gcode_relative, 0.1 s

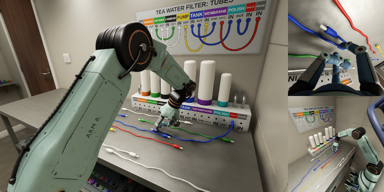R 503 6 22, -7 40 -91, -14 90 41, 31, tips 0 29 103, 18 11 146, -18 10 146. Base. Camera -52 -248 430, 80 49 -35, 50 -86 -6

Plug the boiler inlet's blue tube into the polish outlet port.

G91 G1 X-0.1 Y0.0 Z-2.0 A0.0 B0.0 C0.0 S30.8
